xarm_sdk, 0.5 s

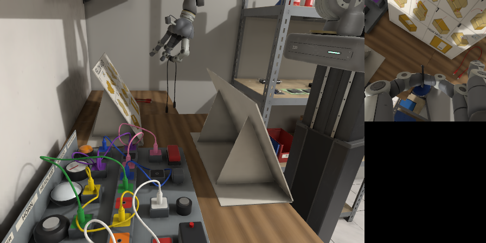R 392 -461 1118, 35 1 -94, 25 -96 9, 0, tips 0 -16 158, 30 103 173, 0 2 160, -30 97 175. Base. Camera 813 504 1267, -42 -82 -38, -90 43 6
arm.set_servo_cartesian([392.5, -461.5, 1117.8, 174.8, -20.0, 16.3])
arm.set_gripper_position(0)
arm.move_thumb(0.0, -15.9, 157.8)
arm.move_index(30.3, 103.4, 173.1)
arm.move_middle(0.0, 2.1, 160.0)
arm.move_ring(-30.3, 97.2, 175.0)
base.move(0.0, 0.0, 0.0)

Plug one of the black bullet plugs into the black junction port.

arm.set_servo_cartesian([392.8, -461.4, 1118.5, 174.8, -20.0, 16.3])
arm.set_gripper_position(1)
arm.move_thumb(0.0, -12.7, 156.4)
arm.move_index(30.3, 109.2, 168.9)
arm.move_middle(0.0, -2.2, 157.6)
arm.move_ring(-30.3, 96.7, 175.1)
